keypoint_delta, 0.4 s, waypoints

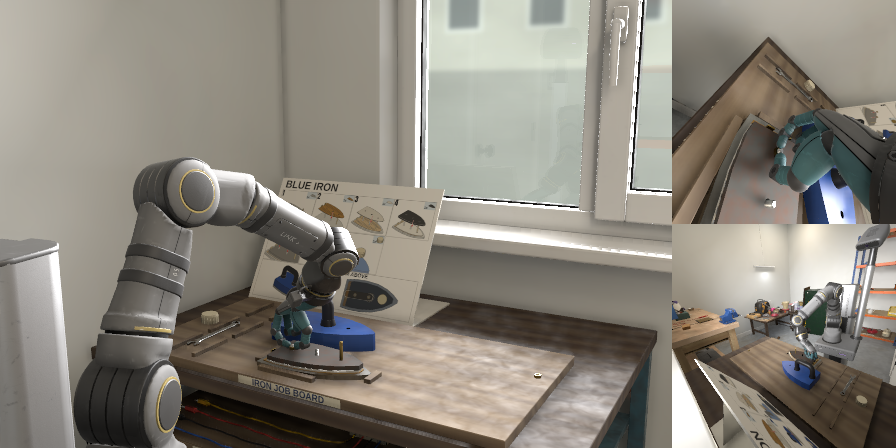R -80 459 1212, 1 100 0, -65 1 76, 2, tips 13 27 90, 20 45 91, 6 37 57. Base. Camera 498, 0 19 98, 100 1 0

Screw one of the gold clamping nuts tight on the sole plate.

R502501497481500499516500500t503509497i497492495m500501497 B500500500
